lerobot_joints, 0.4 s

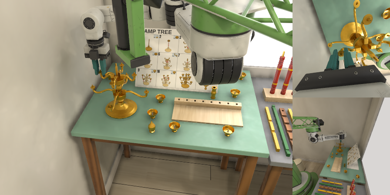R joints 24 93 -97 78 -85 84 92, 853 161 197, -2 1 -100, -63 -78 1, 20. Torso joints 416. Base. Camera -120 425 765, 73 -36 -59, -47 -88 -4
{"j1.pos": 24.3, "j2.pos": 93.0, "j3.pos": -96.8, "j4.pos": 78.0, "j5.pos": -84.5, "j6.pos": 84.4, "j7.pos": 92.3, "grip.pos": 21, "t1.pos": 416.3, "forward.pos": 0.0, "left.pos": 0.0, "turn_left.pos": 0.0}

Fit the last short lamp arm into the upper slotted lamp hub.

{"j1.pos": 24.3, "j2.pos": 92.9, "j3.pos": -96.9, "j4.pos": 78.0, "j5.pos": -84.6, "j6.pos": 84.4, "j7.pos": 92.0, "grip.pos": 32, "t1.pos": 416.3, "forward.pos": 0.0, "left.pos": 0.0, "turn_left.pos": 0.0}
